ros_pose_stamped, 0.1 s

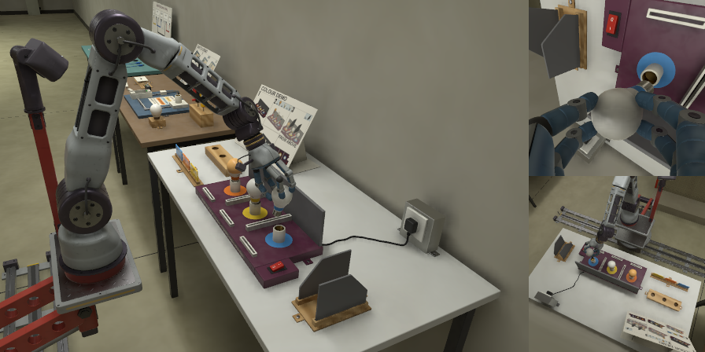R 811 -109 199, 31 -43 -85, -18 85 -50, 39, tips 19 -27 145, 18 28 146, -18 29 146, -18 -30 146. Camera 277 -1055 807, 40 79 -46, 90 -44 2
pose: {position: {x: 0.8111, y: -0.1088, z: 0.1986}, orientation: {x: -0.129, y: 0.952, z: -0.246, w: 0.128}}
gripper: {position: 0.0393}
thumb: {thumb_x: 0.0190, thumb_y: -0.0272, thumb_z: 0.1455}
index: {index_x: 0.0184, index_y: 0.0281, index_z: 0.1458}
middle: {middle_x: -0.0184, middle_y: 0.0289, middle_z: 0.1458}
ring: {ring_x: -0.0184, ring_y: -0.0303, ring_z: 0.1457}

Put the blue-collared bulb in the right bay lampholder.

pose: {position: {x: 0.8142, y: -0.1155, z: 0.1744}, orientation: {x: -0.130, y: 0.953, z: -0.249, w: 0.118}}
gripper: {position: 0.0246}
thumb: {thumb_x: 0.0184, thumb_y: -0.0154, thumb_z: 0.1420}
index: {index_x: 0.0184, index_y: 0.0074, index_z: 0.1393}
middle: {middle_x: -0.0184, middle_y: 0.0062, middle_z: 0.1390}
ring: {ring_x: -0.0184, ring_y: -0.0060, ring_z: 0.1381}
